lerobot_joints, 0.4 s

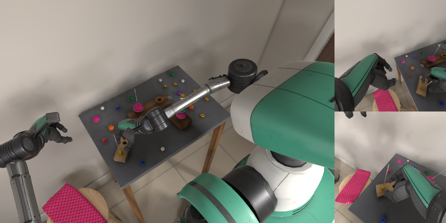R joints 94 0 -93 88 -133 61 -82, 478 246 71, -8 41 -91, 99 17 0, 13, tips 15 27 124, 15 67 125, 7 43 75, -10 40 66, -22 39 60. L joints 63 87 -37 98 105 -64 17, 527 390 221, 1 -42 -91, -100 0 -1, 13, tips 15 -27 124, 15 -66 125, 6 -44 74, -10 -40 66, -22 -39 59. Torso joints 190. Base. Camera 39 348 841, 48 -34 -81, -59 -81 -1
{"right_j1.pos": 94.2, "right_j2.pos": 0.0, "right_j3.pos": -93.2, "right_j4.pos": 88.4, "right_j5.pos": -133.5, "right_j6.pos": 61.1, "right_j7.pos": -82.0, "right_grip.pos": 14, "right_thumb_x.pos": 15.1, "right_thumb_y.pos": 26.7, "right_thumb_z.pos": 124.0, "right_index_x.pos": 15.2, "right_index_y.pos": 66.6, "right_index_z.pos": 125.3, "right_middle_x.pos": 6.6, "right_middle_y.pos": 43.2, "right_middle_z.pos": 74.5, "right_ring_x.pos": -10.3, "right_ring_y.pos": 40.1, "right_ring_z.pos": 66.2, "right_little_x.pos": -21.6, "right_little_y.pos": 39.1, "right_little_z.pos": 59.7, "left_j1.pos": 63.2, "left_j2.pos": 87.3, "left_j3.pos": -36.6, "left_j4.pos": 98.1, "left_j5.pos": 105.1, "left_j6.pos": -63.7, "left_j7.pos": 17.0, "left_grip.pos": 14, "left_thumb_x.pos": 14.7, "left_thumb_y.pos": -26.9, "left_thumb_z.pos": 124.2, "left_index_x.pos": 15.2, "left_index_y.pos": -66.2, "left_index_z.pos": 125.2, "left_middle_x.pos": 6.5, "left_middle_y.pos": -43.7, "left_middle_z.pos": 74.2, "left_ring_x.pos": -9.8, "left_ring_y.pos": -40.4, "left_ring_z.pos": 66.3, "left_little_x.pos": -21.6, "left_little_y.pos": -39.4, "left_little_z.pos": 59.3, "t1.pos": 189.6, "forward.pos": 0.0, "left.pos": 0.0, "turn_left.pos": 0.0}

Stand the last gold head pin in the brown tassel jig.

{"right_j1.pos": 92.5, "right_j2.pos": -2.0, "right_j3.pos": -94.8, "right_j4.pos": 85.8, "right_j5.pos": -135.5, "right_j6.pos": 59.7, "right_j7.pos": -81.0, "right_grip.pos": 14, "right_thumb_x.pos": 15.0, "right_thumb_y.pos": 26.7, "right_thumb_z.pos": 123.9, "right_index_x.pos": 15.1, "right_index_y.pos": 67.0, "right_index_z.pos": 125.4, "right_middle_x.pos": 6.5, "right_middle_y.pos": 43.2, "right_middle_z.pos": 74.6, "right_ring_x.pos": -10.4, "right_ring_y.pos": 40.1, "right_ring_z.pos": 66.4, "right_little_x.pos": -21.3, "right_little_y.pos": 39.2, "right_little_z.pos": 59.6, "left_j1.pos": 63.3, "left_j2.pos": 87.2, "left_j3.pos": -36.6, "left_j4.pos": 98.0, "left_j5.pos": 105.1, "left_j6.pos": -63.8, "left_j7.pos": 17.0, "left_grip.pos": 14, "left_thumb_x.pos": 14.8, "left_thumb_y.pos": -26.8, "left_thumb_z.pos": 124.2, "left_index_x.pos": 14.5, "left_index_y.pos": -66.3, "left_index_z.pos": 125.6, "left_middle_x.pos": 6.4, "left_middle_y.pos": -43.6, "left_middle_z.pos": 74.2, "left_ring_x.pos": -9.8, "left_ring_y.pos": -40.4, "left_ring_z.pos": 66.3, "left_little_x.pos": -21.3, "left_little_y.pos": -39.6, "left_little_z.pos": 59.3, "t1.pos": 189.6, "forward.pos": 0.2, "left.pos": 0.0, "turn_left.pos": 0.0}
